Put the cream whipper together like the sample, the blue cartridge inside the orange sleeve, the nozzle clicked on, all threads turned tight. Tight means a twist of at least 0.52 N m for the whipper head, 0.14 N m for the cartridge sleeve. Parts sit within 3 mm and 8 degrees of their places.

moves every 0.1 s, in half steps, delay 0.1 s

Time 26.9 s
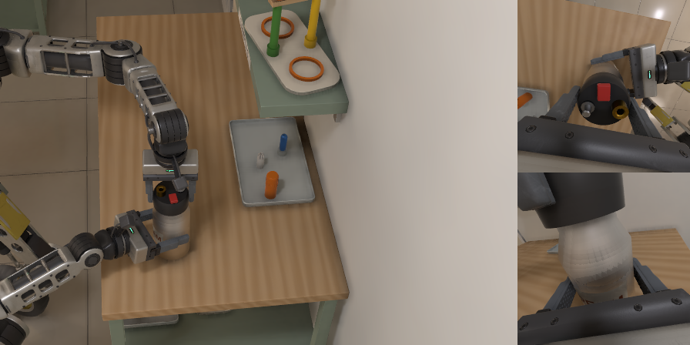C548 R475853523585518550551500414082e367851459 L472828521499600500401499514075e442789585

L502500501500610500500
L502500501500612500500
L502500501500612500500
L502500501500612500500
L502500501500612500500
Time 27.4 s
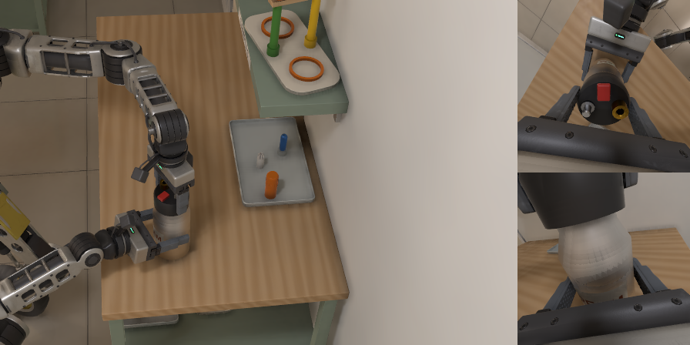C548 R475853523585518550551500414082e368851459 L472828521499600500452499588075e442789585

L502500501500612500500
L502500501498612499500
L502500501498612499500
L501500498501612498500
L501500498501598498500
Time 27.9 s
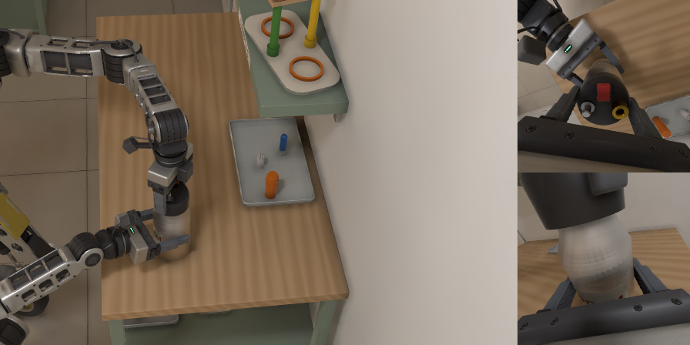C548 R475853523585518550551500414082e368851459 L472828521500600500551500586075e442789585

L501500498500558500500
hold
hold
L501500498501500498510
hold
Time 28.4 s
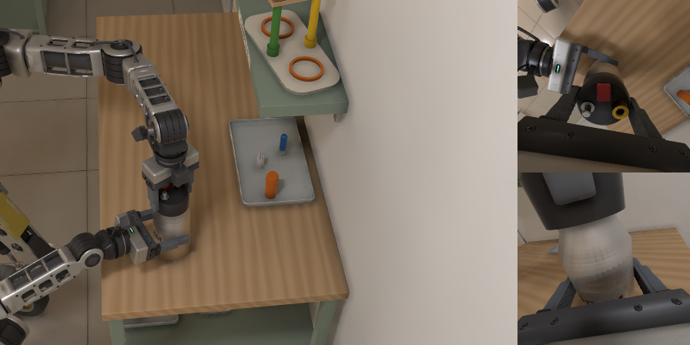C548 R475853523585518550551500414082e368851459 L472828521500600500578500562075e442789585

L500500500500498500500
L500500500500466500500
L500500500500424500500
L498500499500400500500
L500500500500394500500
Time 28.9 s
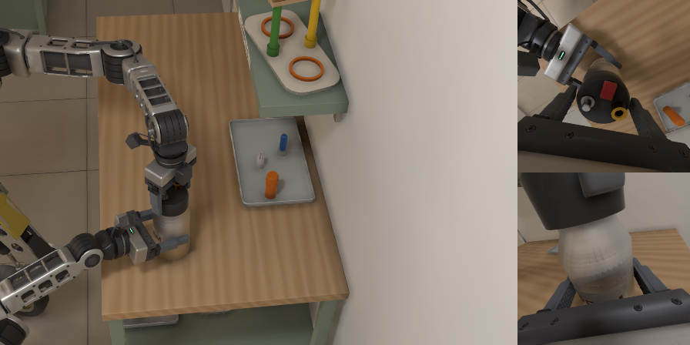C548 R475853523585517550551500414082e367851459 L472828521500600501542499591085e442789585

L500500500500392500500
L500500500500392500500
L499500502500392500500
L500500500500392500500
L500500500500392500500
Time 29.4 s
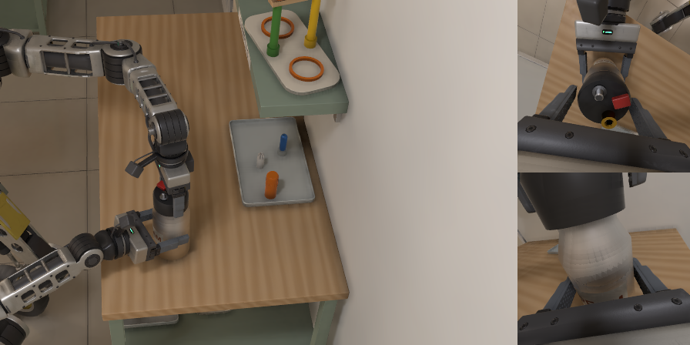C548 R475853523585517550551500414082e367851459 L472828521500600501455499589085e442789585

L498500499500392500500
L500500500500392500500
L500500500500394500500
L500500500500394500500
L500500500501392498500
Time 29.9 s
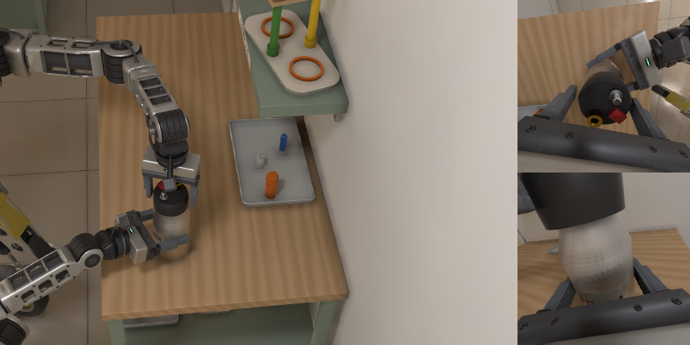C548 R475853523585517550551500414082e367851459 L472828521499600500401499510085e442789585

L500500500501392498500
L500500500500392500500
L500500500500392500500
L500500500500392500500
L500500500500392500500
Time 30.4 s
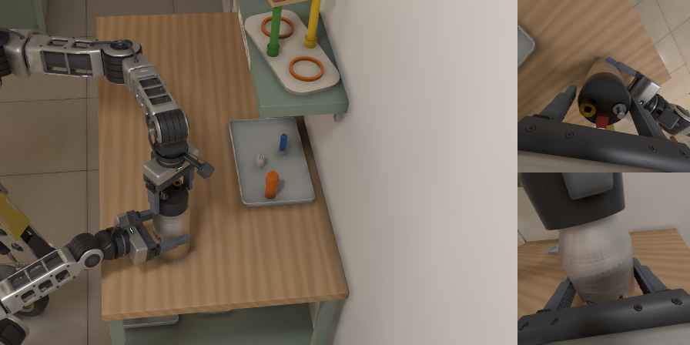C548 R475853523585517550551500414082e367851459 L472828521500600500438500421085e442789585

L500500500500392500500
L500500500500392500500
L500500500500392500500
L500500500500392500500
L500500500500392500500e500508500
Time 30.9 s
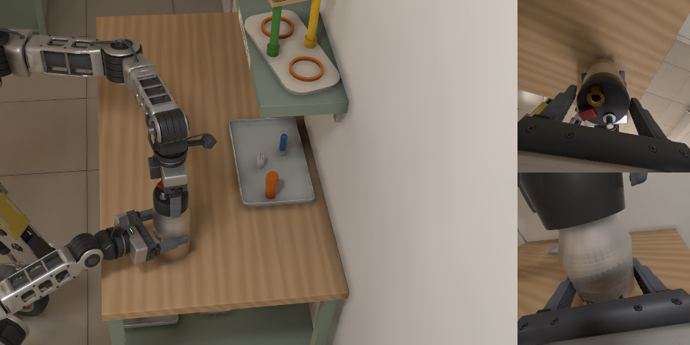C548 R475853523585517550551500414082e367851459 L472828521500600499543500410085e442789585

L500500500500392500500
L500500500500394500500
L500500500500394500500
L500500500500394500500
L499500502502424501500
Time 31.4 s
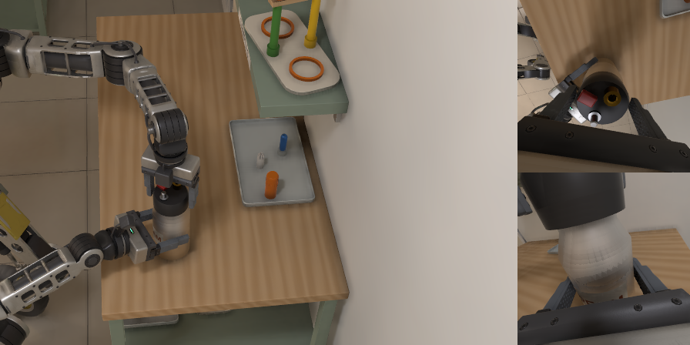C548 R475853523585517550551500414082e367852459 L472828521500600499597499477085e442790585

L499500502502466501500
L500500500
hold
L500500500500502500460
L500500500500500500460
